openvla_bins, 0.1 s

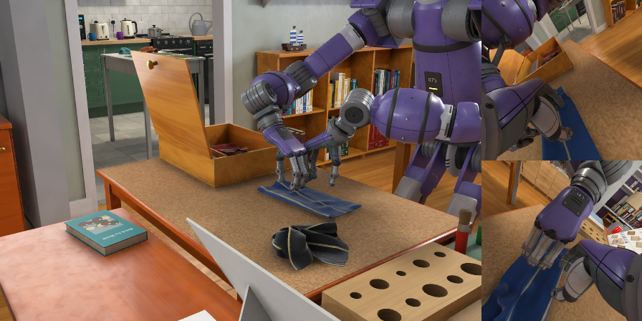R 125 50 1188, 1 95 30, 64 23 -73, 45, tips 15 17 124, 21 77 125, 4 76 125, -13 77 122. L 205 42 1209, 1 95 30, 65 22 -73, 45, tips 15 -17 124, 21 -77 126, 4 -77 126, -13 -77 121. Base. Camera 1239, -1 -95 -30

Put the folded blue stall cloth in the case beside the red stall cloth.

130 131 126 128 128 128 119 128 128 128 128 128 128 128 128 128 128 128 128 126 130 131 128 128 128 120 128 128 128 128 128 128 128 128 128 128 128 128 128 128 128
